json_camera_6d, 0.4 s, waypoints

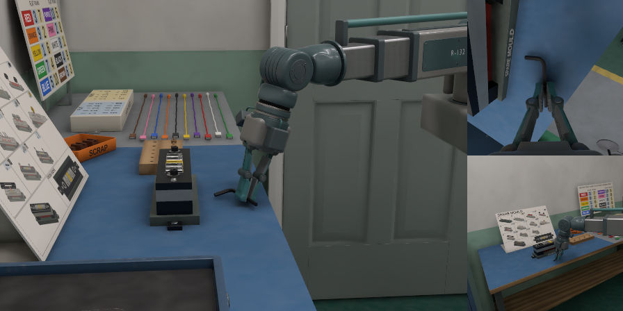R 23 66 1106, -30 95 11, 83 20 51, 5. Base. Camera 1217, 0 -97 -25
{"arm": {"position": [0.023, 0.066, 1.106], "rotation": [-0.464, -0.245, 0.851, 0.835, 0.202, 0.513], "gripper": 0.005}, "base": [0.000, 0.000, 0.000]}

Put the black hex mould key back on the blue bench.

{"arm": {"position": [0.023, 0.068, 1.107], "rotation": [-0.463, -0.244, 0.852, 0.835, 0.203, 0.512], "gripper": 0.020}, "base": [0.000, 0.000, 0.000]}
